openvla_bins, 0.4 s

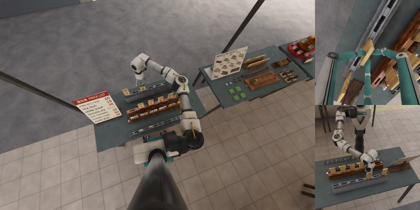R -158 -203 1069, 0 36 93, 33 88 -34, 17, tips 0 -12 199, 14 9 200, -14 9 200. Base. Camera 1159, 0 -36 -93

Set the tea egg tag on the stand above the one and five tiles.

130 121 89 128 128 128 2 128 129 128 127 126 128 129 125 128 128 128 128
